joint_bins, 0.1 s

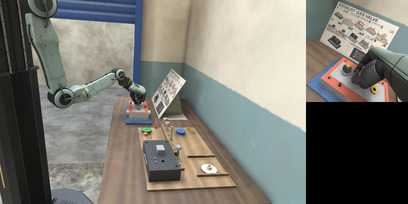R joints -58 3 107 -9 -65 35, 375 473 890, -5 29 -96, 88 47 10, 1, tips 19 41 148, 21 70 150, 8 53 81, -13 50 72. Torso joints 703. Base. Camera 748 -782 1343, -20 92 -32, 97 23 7

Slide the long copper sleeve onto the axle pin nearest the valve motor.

128 128 128 128 128 128 3 128 126 128 128 130 128 128 128 127 128 128 127 128 128 128 128
